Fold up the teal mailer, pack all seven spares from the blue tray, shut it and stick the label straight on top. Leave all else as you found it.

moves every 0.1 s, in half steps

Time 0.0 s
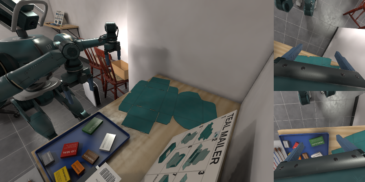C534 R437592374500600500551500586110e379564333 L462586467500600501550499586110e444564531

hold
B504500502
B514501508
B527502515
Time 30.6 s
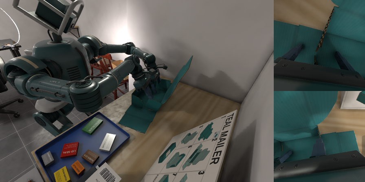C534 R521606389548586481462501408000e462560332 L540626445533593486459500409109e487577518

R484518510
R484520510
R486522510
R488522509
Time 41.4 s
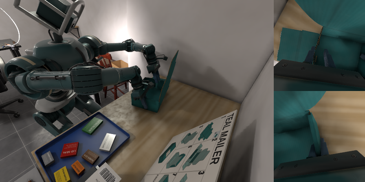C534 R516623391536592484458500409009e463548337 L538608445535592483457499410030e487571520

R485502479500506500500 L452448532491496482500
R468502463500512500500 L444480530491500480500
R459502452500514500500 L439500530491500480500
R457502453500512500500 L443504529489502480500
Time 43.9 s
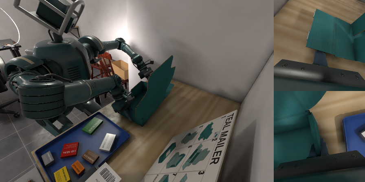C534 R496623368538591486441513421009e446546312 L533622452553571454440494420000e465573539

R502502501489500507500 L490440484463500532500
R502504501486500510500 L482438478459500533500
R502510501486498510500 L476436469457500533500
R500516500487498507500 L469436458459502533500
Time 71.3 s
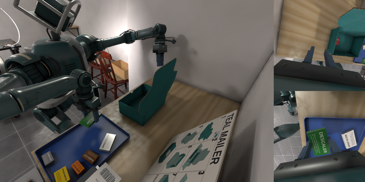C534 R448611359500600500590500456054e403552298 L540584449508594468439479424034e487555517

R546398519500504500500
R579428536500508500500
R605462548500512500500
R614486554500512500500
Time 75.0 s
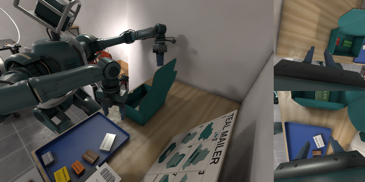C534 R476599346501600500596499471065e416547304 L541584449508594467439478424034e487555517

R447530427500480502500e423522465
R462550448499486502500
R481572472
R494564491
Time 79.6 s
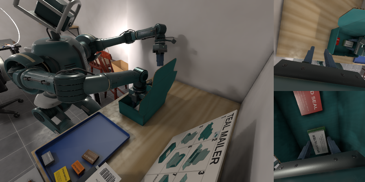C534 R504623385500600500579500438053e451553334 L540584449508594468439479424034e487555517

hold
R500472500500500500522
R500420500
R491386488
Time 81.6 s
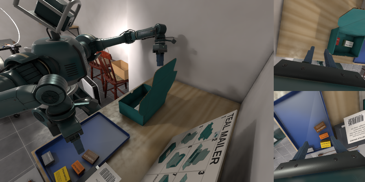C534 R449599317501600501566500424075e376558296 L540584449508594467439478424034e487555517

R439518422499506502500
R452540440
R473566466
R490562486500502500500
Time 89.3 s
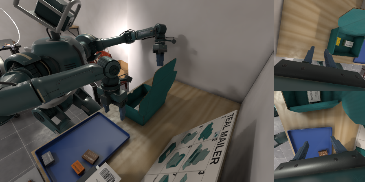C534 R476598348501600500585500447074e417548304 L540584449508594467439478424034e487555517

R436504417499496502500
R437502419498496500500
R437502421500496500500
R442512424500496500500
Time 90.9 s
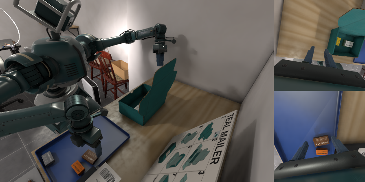C534 R456620323500600500587500451077e386560295 L541584449508594468439479424034e487555517

R500540500
R500530500
R502518500500500500476
R504510499
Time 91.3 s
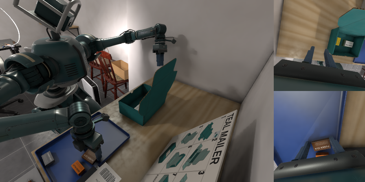C534 R457626323500600500587500451061e387562295 L540584449508594468439479424034e487555517

R503504497
hold
hold
hold
R500470500500500498490
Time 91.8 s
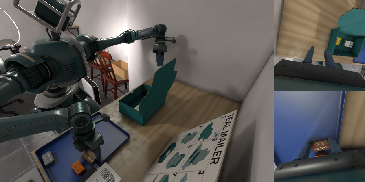C534 R457626323500600500587500451057e387562295 L540584449508594468439479424034e487555517

R500434500
R503400505500500500500
R510386514
R533402541500502502500e549460506
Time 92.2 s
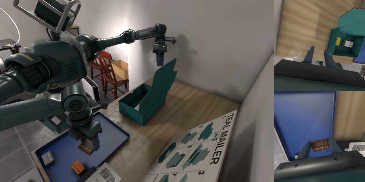C534 R458607324501600500587500451057e388558295 L540584449508594468439479424034e487555517

R555430571e586456516
R570466592500504500500e605460525
R577488601500506500500e610466535
R579498602500506500500
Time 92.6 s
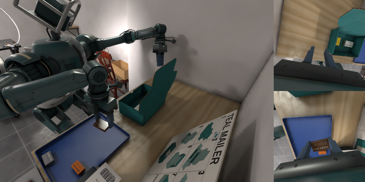C534 R471598341500600500585500448057e408549300 L540584449508594468439479424034e487555517

R579500604500504498500
R579500604501504498500
R579500604501506498500
R581500603
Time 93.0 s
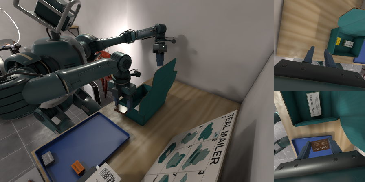C534 R488598363500600500583500445057e431546314 L540584449508594468439479424034e487555517

R581500601500504498500e586488590
R581500603500506498500
R579500604500506498500
R579500604501504498500
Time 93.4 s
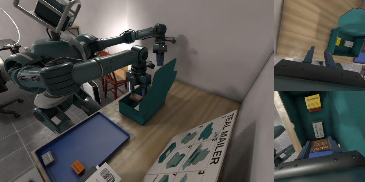C534 R504598385499600500581500442057e449545335 L540584449508594468439479424034e487555517

R581502601501504498500
R580508600500504498500
R572522591500504498500
R551560566500504498500
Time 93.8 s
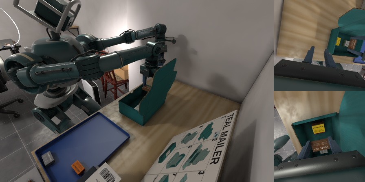C534 R520600406499600500579501439057e460548363 L541584449508594468439479424034e487555517

R529598532
R515592509
R506560499
R501530498
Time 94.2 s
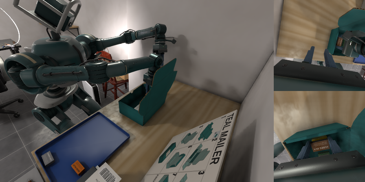C534 R524616411500600500579500438057e462558369 L541584449508594468439479424034e487555517

R500520498
hold
R500508500
hold
hold
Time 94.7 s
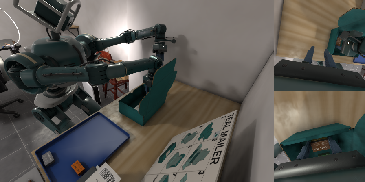C534 R524618411500600500579500438057e462559369 L540584449508594468439479424034e487555517

R500500500
hold
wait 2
R500502500500500500515
R500502500500500500509
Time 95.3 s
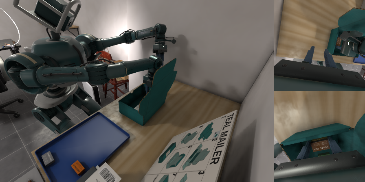C534 R524618411500600500579500438059e462559369 L540584449508594468439479424034e487555517

hold
hold
R500484498500500500507
R499442496
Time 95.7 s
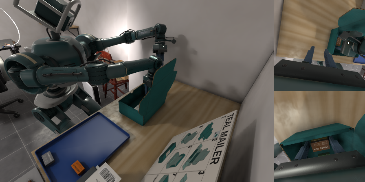C534 R524617411500600500579500439066e462558369 L541584449508594468439479424034e487555517

R489408488
R463410466500502500500
R434436442
R416468426500502500500
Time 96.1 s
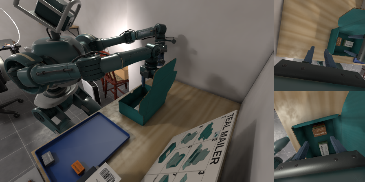C534 R517600404500600500578500438073e458548357 L541584449508594467439478424034e487555517

R404490421500504500500
R402502419500504502500
R404502419
R404502419500504502500
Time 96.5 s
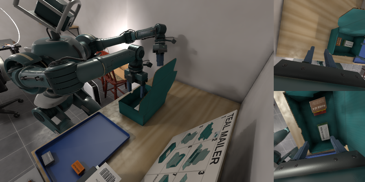C534 R497599388501600500577499436073e447545331 L541584449508594467439478424034e487555517

R404502419500504502500
R404502419
R406502420500502502500e411502423
R406502422500504502500
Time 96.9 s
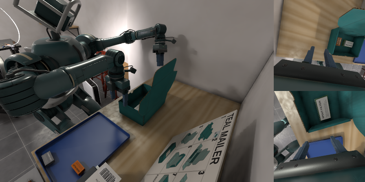C534 R477599371501600500576499435073e429546312 L541584449508594467439478424034e487555517

R409502424
R409502424499504504500
R409502424
R411502425500502502500
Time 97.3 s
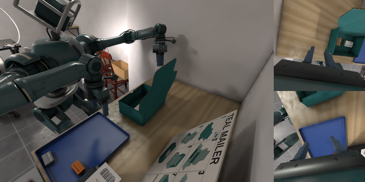C534 R458599355500600500574500433073e407550300 L541584449508594467439478424034e487555517

R414502427500502500500
R416502428500504502500
R416502428
R416500428499502502500
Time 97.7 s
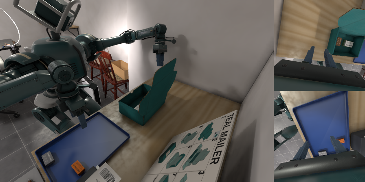C534 R443599342501600501573500431073e380558295 L540584449508594467439478424034e487555517

R419500431498502500500
R422502433
R424508436500502502500
R430524441e409550539
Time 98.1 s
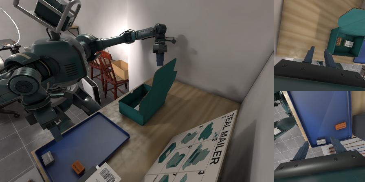C534 R424599326501600500572500430073e356567300 L540584449508594467439478424034e487555517

R442544450499502502500
R466566471
R487570489
R498544499
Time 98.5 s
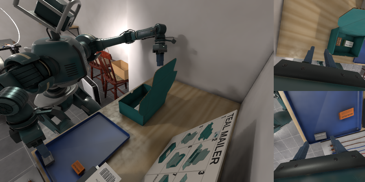C534 R416611319500600500571500430073e344573307 L540584449508594467439479424034e487555517

hold
hold
R501520498500502500503
R503540495
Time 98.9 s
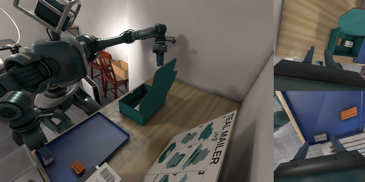C534 R416613319500600500571500430073e343573307 L540584449508594468439479424034e487555517

R501548496
R500542498500500500496e493502504
R500534498e495506503
R500524500500500498471
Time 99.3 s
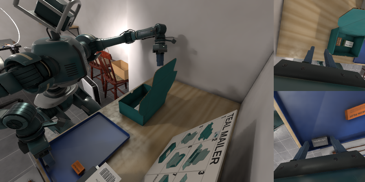C534 R416624318500600500570500429072e342573308 L540584449508594468439479424034e487555517

R502512500
R500506500500500500500
hold
hold
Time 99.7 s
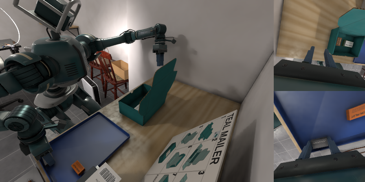C534 R416625318500600500570500429050e342573308 L540584449508594467439479424034e487555517

hold
R500468500
R502430501500500500490
R507396504
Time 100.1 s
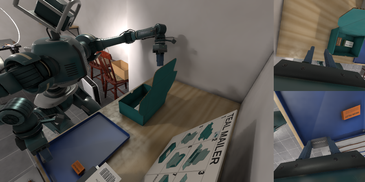C534 R417616318501600500570499429050e342573308 L540584449508594468439479424034e487555517

R516384515
R547402540
R579438563500498502500
R598472579500496502500
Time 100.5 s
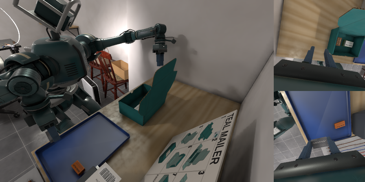C534 R429598328500600499571500430050e359566299 L541584449508594468439479424034e487555517

R604490587502494500500
R607498589e652438491
R609500588501496498500
R608498586500496498500
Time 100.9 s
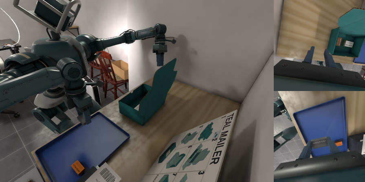C534 R451598346499600500573500432050e391553296 L541584449508594468439479424034e487555517

R609500588
R609500588501496498500
R608500586501496498500e625474562
R609500588501496498500e619478573
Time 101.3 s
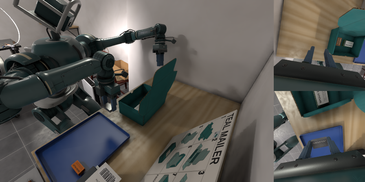C534 R473598364499600500575500434050e420546306 L540584449508594468439479424034e487555517

R610500588500496498500e609484580
R608500586500496498500e603492592
R608500586500496498500e592498597
R610500588501496498500e584502605
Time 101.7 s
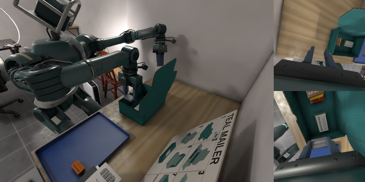C534 R493598380499600500577500436050e442544325 L541584449508594468439479424034e487555517

R608506585501496498500
R595534575500496498500
R579566563500496498500
R550602535
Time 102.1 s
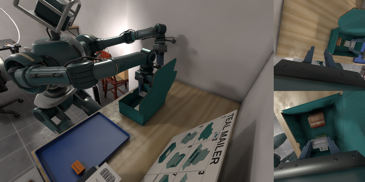C534 R512604397499600500578501438050e456549347 L541584449508594468439479424034e487555517

R521620511
R504598499
R500562498
R502530500
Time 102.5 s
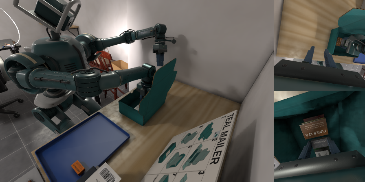C534 R514625398500600500579500438050e458559349 L540584449508594468439479424034e487555517

R501518498
hold
R500504498
R500504498500500500500
hold
R500500500
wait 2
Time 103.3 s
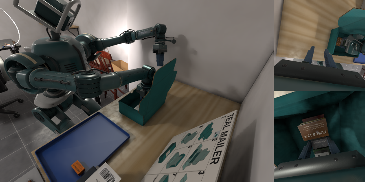C534 R515626398500600500579500438050e458560349 L540584449508594468439479424034e487555517

hold
R500500500500500500514
R500500500500500500509
hold
hold
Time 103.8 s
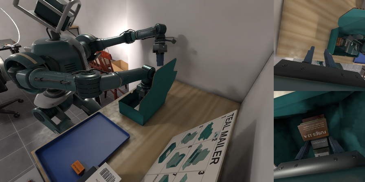C534 R515626398500600500579500438064e458560349 L541584449508594468439479424034e487555517

hold
hold
hold
hold
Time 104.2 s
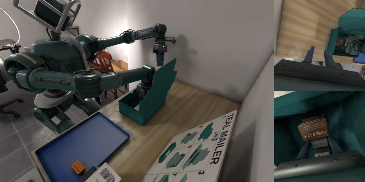C534 R515626398500600500579500438059e458560349 L541584449508594468439479424034e487555517

R500498500
R500460500
R500412498500500500506
R491384488
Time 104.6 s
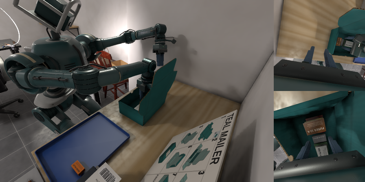C534 R515614398500600500579500438064e458556349 L541584449508594468439479424034e487555517

R480386476
R460414448
R439454422
R427484405
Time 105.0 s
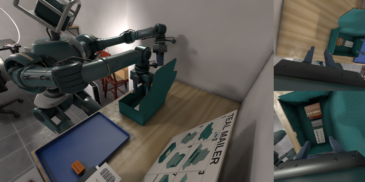C534 R505599385501600500579499438065e451546337 L541584449508594467439478424034e487555517

R424496401
R424502401
R424504401500502502500
R426504403e412506421
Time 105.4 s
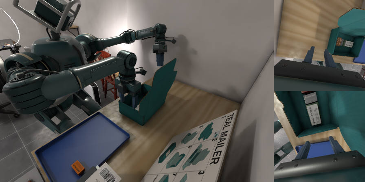C534 R489599365501600500578500438065e435547316 L541584449508594467439478424034e487555517

R426502403e406504429
R425502405
R428502409
R430502408
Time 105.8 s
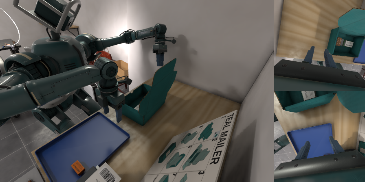C534 R474599345501600500578500438065e415549303 L540584449508594467439478424034e487555517

R430502410
R433502412
R436502415
R436504417
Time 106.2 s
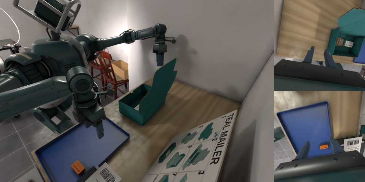C534 R460599327501600500578500438065e394554296 L541584449508594467439478424034e487555517

R436504417500502502500
R442516424
R448532433
R464556455
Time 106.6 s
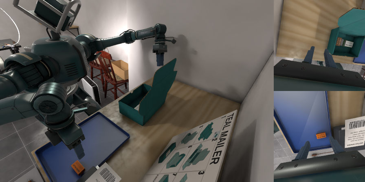C534 R448604312500600501578500437065e377560295 L540584449508594467439479424034e487555517

R485572479498500500500
R497556497
R500524500
hold
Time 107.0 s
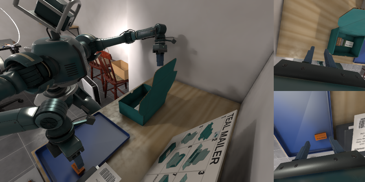C534 R447613311500600500578500437065e373563296 L541584449508594468439479424034e487555517

hold
R502520500500500500504
R503540497
R503548497
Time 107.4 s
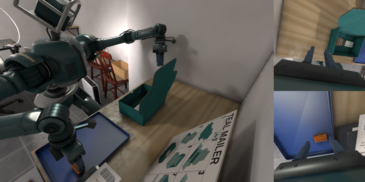C534 R447618310500600500578500437065e374563296 L541584449508594468439479424034e487555517

R502542500
R500532500500500500504
R500524500500500500472
R502512500
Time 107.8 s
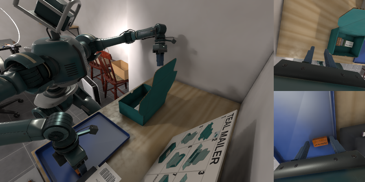C534 R448625310500600500578500437063e374564296 L540584449508594468439479424034e487555517

R503506497
hold
hold
hold
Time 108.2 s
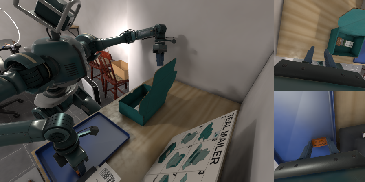C534 R448625310500600500578500437046e374564296 L540584449508594468439479424034e487555517

R500468500
R500430502500502500492
R504396507500504498500e504482501
R509388518500510500500e521474501
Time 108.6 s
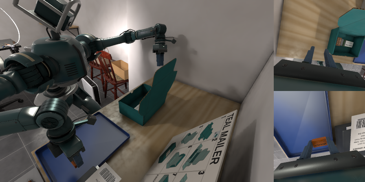C534 R449609311501600500576499435046e374562296 L540584449508594468439479424034e487555517

R529406550500528500500e551468498
R547440583500546502500e578464499
R559470605500556502500e600460506
R563490612500560500500e606466513
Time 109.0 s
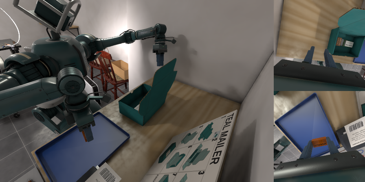C534 R458598328500600499551500414046e389555296 L541584449508594468439479424034e487555517

R565500614502564500500e606466521
R565500614501564498500
R565500612501562498500
R565500612501562498500
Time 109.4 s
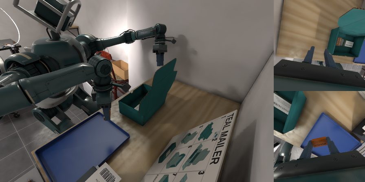C534 R472598352500600500508500400046e412548302 L540584449508594468439479424034e487555517

R563500612502564500500
R563500612502564500500e601470574
R565500612500562500500
R564506610500562498500
